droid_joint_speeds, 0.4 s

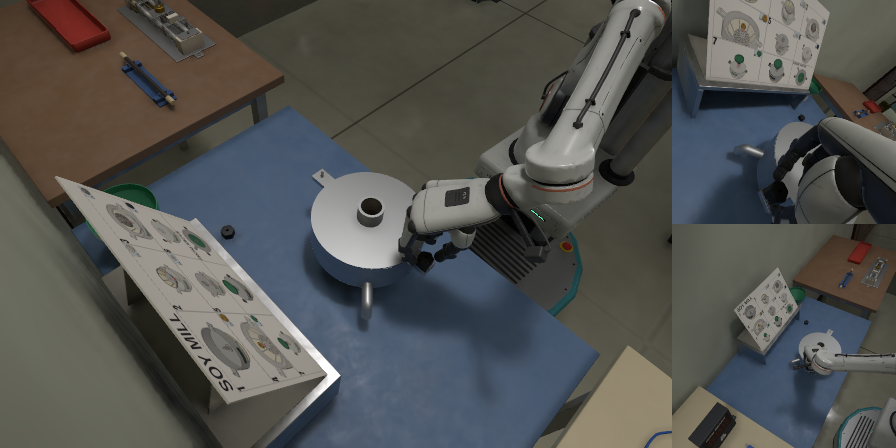R joints -20 7 104 -60 72 68, 614 74 163, 0 0 -100, 64 -77 0, 16, tips 12 40 177, 32 92 178, 10 63 99, -14 58 88, -31 58 79. Torso joints 344. Base. Camera 1032 284 888, -37 -42 -83, -78 62 4

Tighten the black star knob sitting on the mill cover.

[0.00, 0.00, 0.00, 0.00, 0.00, 0.00, 1.00, 0.019, 0.041, -0.003, -0.007, -0.042, -0.008, 0.000, 0.000, 0.000, 0.000, 0.000, 0.000, 0.000, 0.000, 0.000, 0.000, 0.000, 0.000, 0.000]
